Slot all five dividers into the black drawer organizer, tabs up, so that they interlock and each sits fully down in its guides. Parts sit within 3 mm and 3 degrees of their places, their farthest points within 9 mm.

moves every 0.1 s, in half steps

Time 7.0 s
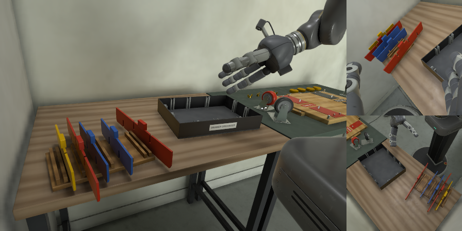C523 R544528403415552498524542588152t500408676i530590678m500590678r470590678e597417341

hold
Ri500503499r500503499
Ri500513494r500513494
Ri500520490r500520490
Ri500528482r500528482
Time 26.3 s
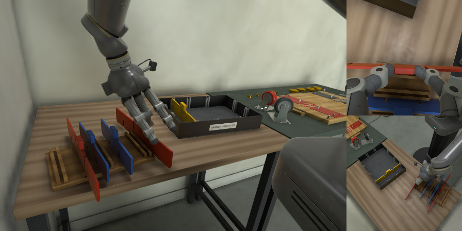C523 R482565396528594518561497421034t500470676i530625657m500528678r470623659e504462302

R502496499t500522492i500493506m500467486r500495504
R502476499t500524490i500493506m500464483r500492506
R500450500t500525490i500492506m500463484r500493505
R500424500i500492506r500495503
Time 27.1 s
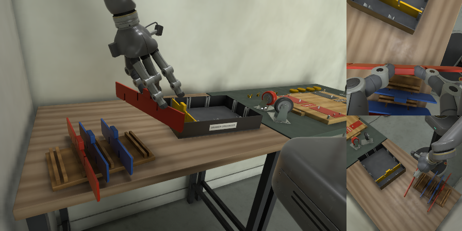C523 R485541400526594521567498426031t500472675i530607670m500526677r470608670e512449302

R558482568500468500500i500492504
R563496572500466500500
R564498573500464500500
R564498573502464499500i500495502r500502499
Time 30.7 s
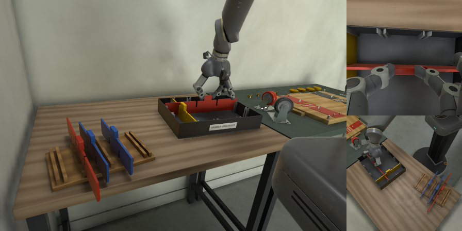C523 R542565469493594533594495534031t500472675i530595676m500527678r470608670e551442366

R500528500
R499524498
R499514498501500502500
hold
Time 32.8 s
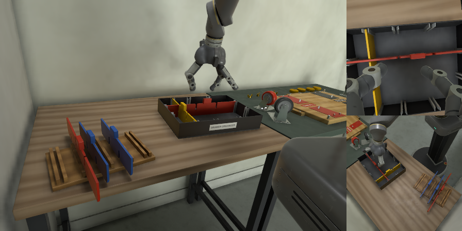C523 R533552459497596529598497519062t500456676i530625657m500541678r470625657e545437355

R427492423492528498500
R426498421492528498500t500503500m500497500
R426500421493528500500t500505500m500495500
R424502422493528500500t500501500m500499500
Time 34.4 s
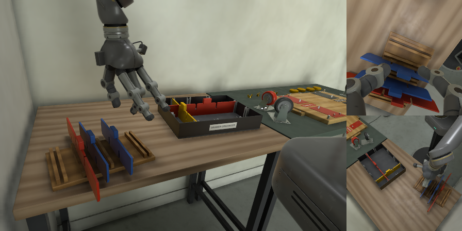C523 R470551392507600506581497441050t500462676i530625657m500536678r470623658e515445311

R429498424493526504500
R429500424494528506500
R429504424494528506500
R432508424494526506500
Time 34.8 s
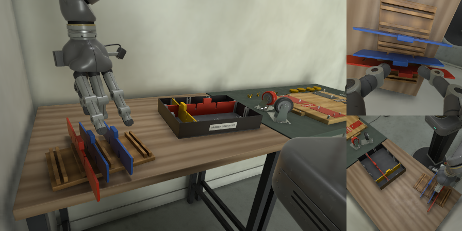C523 R452552372504600500564497423050t500462676i530625657m500536678r470623658e511450303

R444522440496520505500
R462534458498516504500
R480526479
R494510494499502503500
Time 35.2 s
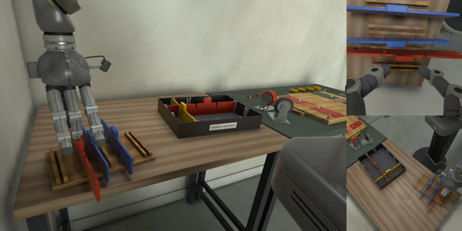C523 R445557364502600498556497417050t500462676i530625657m500536678r470623658e508455298

hold
R503498501
hold
hold
R507518503
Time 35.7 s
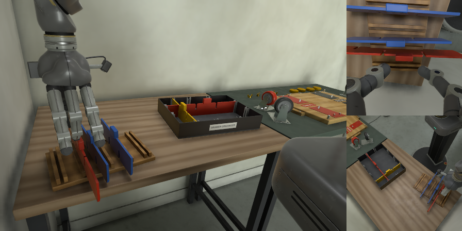C523 R445557364501600498556498417050t500462676i530625657m500536678r470623658e508454298

R510538505
R510540505
R509528506t500504500m500497500
R508516505t500505500m500496500
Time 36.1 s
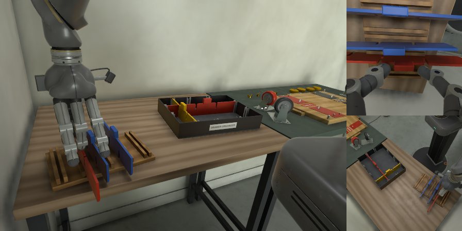C523 R447564365502600498556497417050t500463676i530624657m500535678r470623658e507457299

R504506502
Rt500505500m500496500
R500500500t500505500m500496500
Rt500505500m500496500
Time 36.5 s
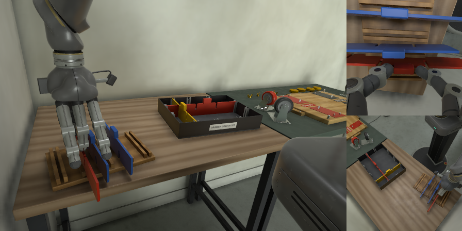C523 R447565366501600498556498417039t500468676i530625657m500530678r470623658e507457299

Rt500505500m500496500
Rt500499500m500500501
Rt500508498i500498502m500487497r500499500
R500496500t500517494i500494505m500473490r500496503
R500476500t500525490i500493506m500463483r500493506
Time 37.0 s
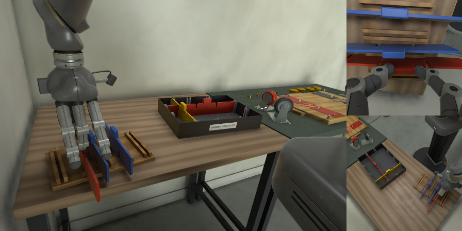C523 R447565366502600498556497417033t500471676i530623659m500527678r470619662e507457299

R501452502i500492506m500465484r500493505
R503426501t500525490i500492506m500464484r500494504
R506410501t500525491i500492506r500495504e523466495
R517410513500492500500i500492505r500492505
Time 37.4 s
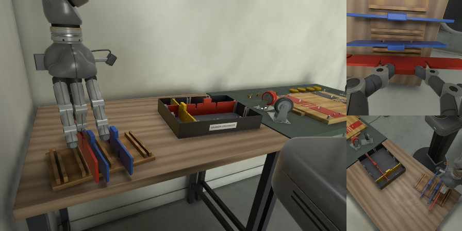C523 R448553366501600498556498417031t500472675i530614665m500527677r470611668e511451298

R534422528500484500500i500492505r500492505
R558452549499478498500i500492505r500495503
R573480561499474498500i500492505r500496502
R578494565500472500500i500492504r500496502
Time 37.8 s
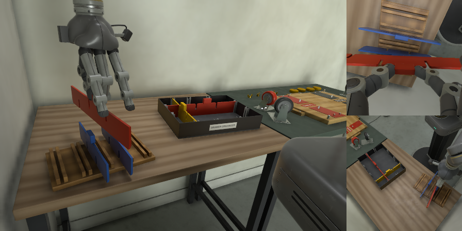C523 R459539376502600498569497427031t500472675i530604672m500527677r470604672e518442303

R579498564500472500500
R579500564500472500500r500496502
R579500564500472500500i500496501
R580498566502472499500
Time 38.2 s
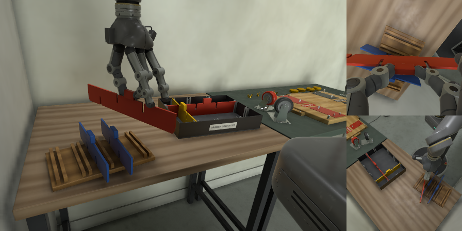C523 R477539390501600498583498444031t500472675i530597675m500527677r470599675e524435312

R579498564502472499500i500497501r500497501
R578498565500472500500
R579498567500472500500
R579498564500472500500r500498501
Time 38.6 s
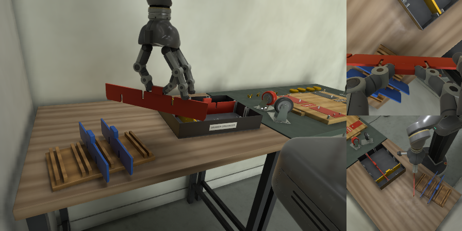C523 R495539405502600499593498464031t500472675i530594676m500527677r470596676e531432322

R579498564502472499500
R579500564502472499500
R578500565500474500500
R578498565500474500500
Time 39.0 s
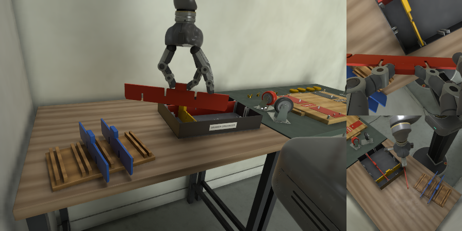C523 R512539419502600499599498485031t500472675i530594676m500527677r470595676e536431332

R579498564500472500500
R579498564500472500500
R579498564500472500500
R578500565502472499500
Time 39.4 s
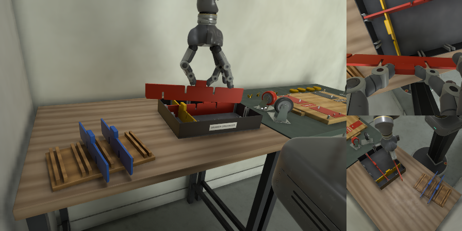C523 R528539432502600499600498504031t500472675i530594676m500527677r470595677e542432344

R579502564503472501500
R574512560501472502500
R570526556500474500500
R547538539500480500500
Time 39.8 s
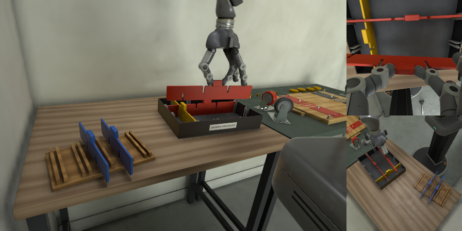C523 R547542447502600500596498529031t500472675i530594676m500527677r470595677e549435356

R524542520502486499500
R510526508
R501508502503498501500
hold
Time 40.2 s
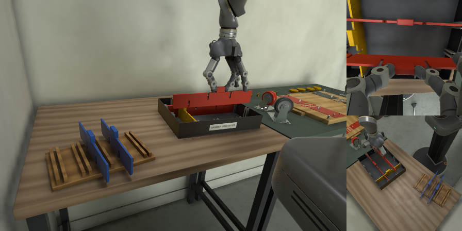C523 R550549450502600501594497535031t500472675i530594676m500527677r470595677e549438360

R501498497
hold
hold
R500510500501500497500
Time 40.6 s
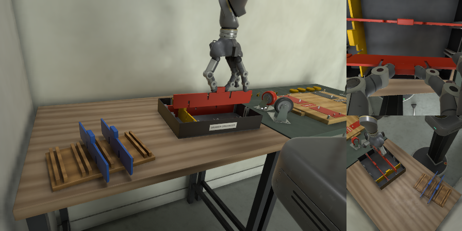C523 R550549450502600501594498535031t500472675i530594676m500527677r470595677e549437359

R500522500501500494500
R497526499501500494500e479516504
R497524499
R499520498
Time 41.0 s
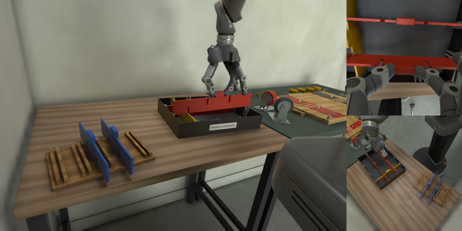C523 R549553450505600502593494535031t500472675i530594676m500527677r470595677e546440360

R502516499
R499516498
R499518498
R502520499
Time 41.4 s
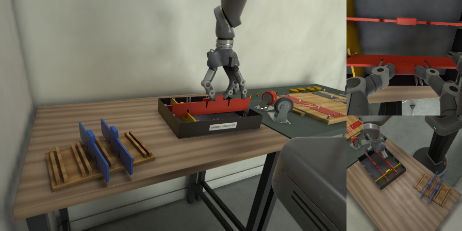C523 R549558449505600502593495535031t500473675i530594676m500527678r470595677e545442361

R503522501
R504524502
R506528501498500501500
R503530501499500503500
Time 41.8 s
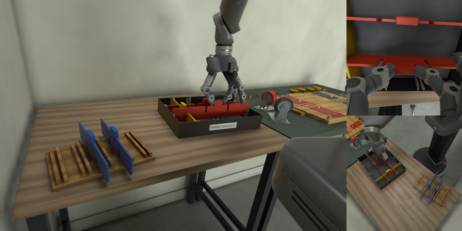C523 R549563450505600501593495535031t500472675i530594676m500527677r470595677e545444363

R501528502
R500526500499500503500
R500524500
R499514498
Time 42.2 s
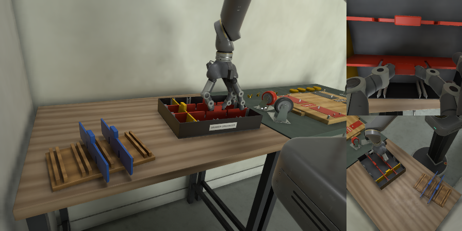C523 R550568450503600501594497535031t500473675i530594676m500527677r470595677e545446366

hold
hold
R499504498t500518494m500472489
R499498498t500506498m500490497
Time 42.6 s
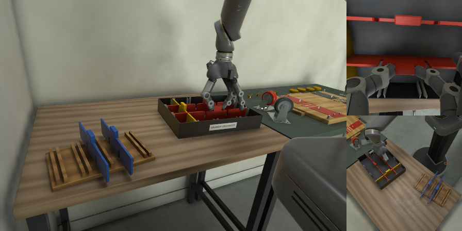C523 R550568450503600501594497535031t500473675i530594676m500528678r470595677e545446366

Rt500499500m500501500
R500498500t500498500m500501500
Rt500497500m500502500
Rt500496500m500503500
Rt500488500i500514493m500510500r500515492
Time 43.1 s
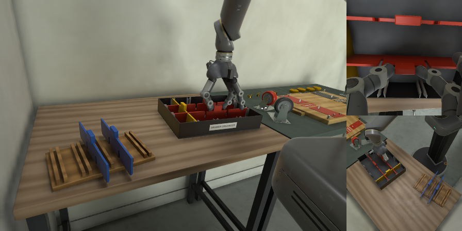C523 R550568450503600501594497535040t500469675i530594676m500532678r470595676e545446366

Ri500520489m500509500r500520488
Rm500506500r500521487
R500498500t500497500i500515490m500501500r500516489
R500480500t500496500i500512491m500503500r500511491
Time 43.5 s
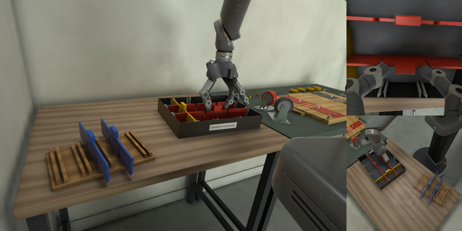C523 R550567450503600501594497535056t500459675i530616664m500539678r470619662e545446365

R499456498500496500500i500510492r500507494
R488440488503486501500
R472436477505474504500
R457448465507468503500
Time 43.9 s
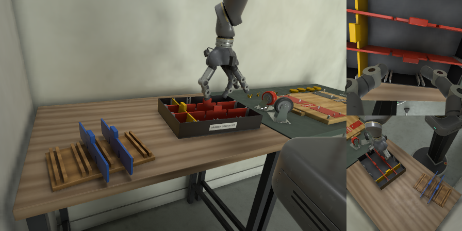C523 R545554446501600504588497548061t500457675i530624658m500541678r470624658e548438359

R445470456507466503500i500501499r500501499
R439486451505466504500
R436494450505466504500t500502500m500498500
R436498450505466504500t500504500m500495500
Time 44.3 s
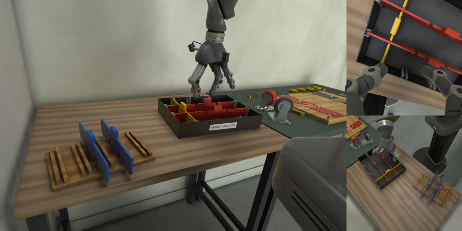C523 R531551436496600509572496569060t500457675i530624657m500541678r470624657e550430348

R438500449504466507500
R439500451504466507500t500502500m500497500
R439500451504466507500t500508499i500496504m500488498r500496504
R436500450502466508500t500501500i500501500m500498500r500501500
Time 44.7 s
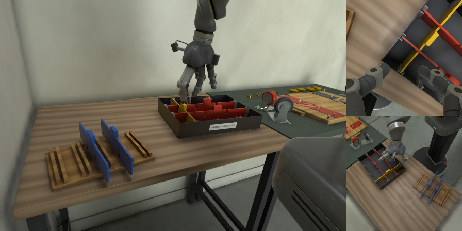C523 R517551424489599510551497586047t500462675i530624658m500533677r470624658e552426342

R437500452502466508500t500507499i500497503m500490498r500497503
R437500452502466508500t500499501i500501499m500505501r500501499
R437498452502466508500i500501499
R439500451501466506500i500503497m500506501r500502498
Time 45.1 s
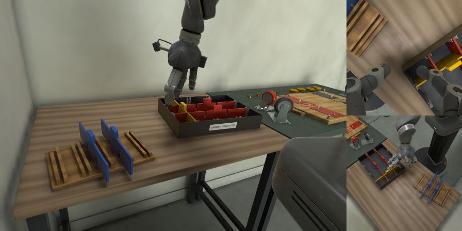C523 R503551413481598509527497596049t500463676i530622659m500535678r470623659e553424339

R437498452500466507500
R437498452501466509500i500503497r500503497
R438500453501466509500i500504496
R437500452498466508500
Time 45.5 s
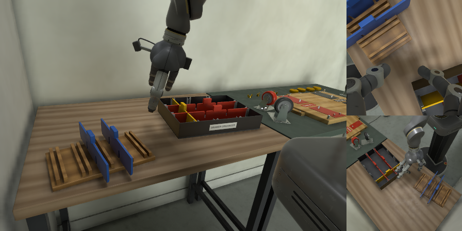C523 R489551402474597503500497600050t500462676i530622660m500536678r470622659e553423338

R437500452498466508500
R438500453498466508500e488506503
R437498452498466508500
R436500450498466508500
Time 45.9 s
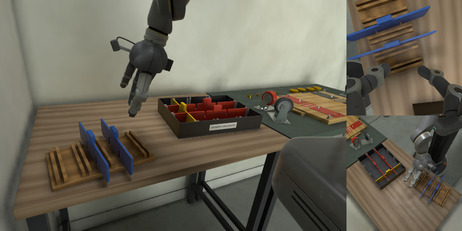C523 R476551393470595495477497597050t500462676i530622659m500536678r470622659e551425339

R438502453498466508500
R438504453496466509500
R438508453495466508500
R446520463495470508500
